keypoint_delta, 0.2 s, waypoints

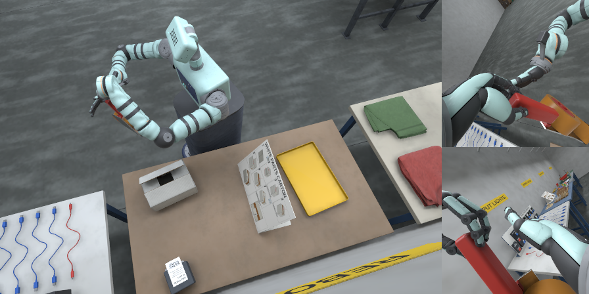R -547 993 676, 45 -1 -89, -89 -3 -45, 34, tips 68 68 66, 20 113 89, 4 116 97. L -513 938 680, 0 100 0, 86 -1 -51, 16, tips 14 -25 104, 21 -53 105, 2 -53 105. Base. Camera 1480, -2 90 43, 100 2 0

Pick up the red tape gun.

R500500500510500506492499496t525472492i501484510m498482509 L501498500486501509512501493t504469485i496521491m501511495 B500500500
